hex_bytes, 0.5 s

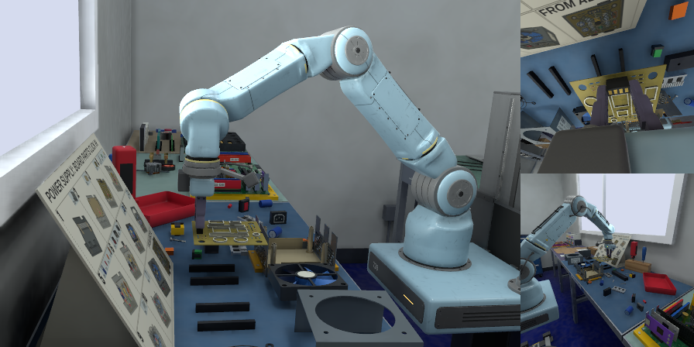R -96 296 917, -1 100 0, -17 0 99, 29. Base. Camera 411, 1 21 98, 100 -6 0

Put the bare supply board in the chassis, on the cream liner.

3819D879D800800800FFF800800800
